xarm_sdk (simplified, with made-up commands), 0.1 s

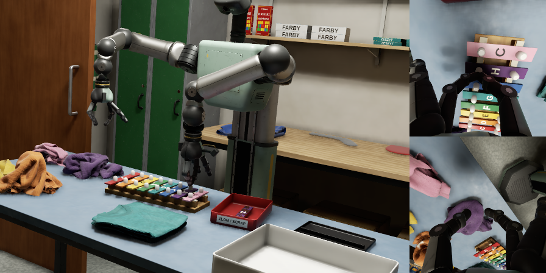R 448 -383 985, 0 0 -100, -90 43 0, 24, tips 0 -22 145, 23 102 129, 0 20 147, -23 102 129. L 484 197 879, -6 -1 -100, 97 26 -6, 0, tips 0 7 144, 23 -95 135, 0 -5 146, -23 -97 134. Base. Camera 1764 1395 1380, -73 -66 -19, -68 73 8
right.set_servo_cartesian([448.0, -382.7, 985.2, 179.9, 0.2, -115.5])
right.set_gripper_position(164)
right.move_thumb(0.0, -21.7, 145.0)
right.move_index(23.0, 102.0, 129.2)
right.move_middle(0.0, 20.4, 146.6)
right.move_ring(-23.0, 102.2, 129.0)
left.set_servo_cartesian([483.9, 196.5, 878.9, -176.7, -0.2, 104.8])
left.set_gripper_position(0)
left.move_thumb(0.0, 7.1, 144.4)
left.move_index(23.0, -95.3, 135.4)
left.move_middle(0.0, -4.7, 145.9)
left.move_ring(-23.0, -97.4, 133.6)
base.move(0.0, 0.0, 0.0)

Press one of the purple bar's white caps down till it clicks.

right.set_servo_cartesian([447.3, -382.9, 985.4, 179.9, 0.2, -115.5])
right.set_gripper_position(165)
right.move_thumb(0.0, -22.3, 144.6)
right.move_index(23.0, 102.0, 129.1)
right.move_middle(0.0, 21.3, 147.1)
right.move_ring(-23.0, 102.2, 128.9)
left.set_servo_cartesian([484.0, 196.5, 865.7, -177.3, 0.2, 104.3])
left.move_thumb(0.0, 6.1, 143.4)
left.move_index(23.0, -90.3, 139.4)
left.move_middle(0.0, -1.7, 144.9)
left.move_ring(-23.0, -91.4, 138.6)
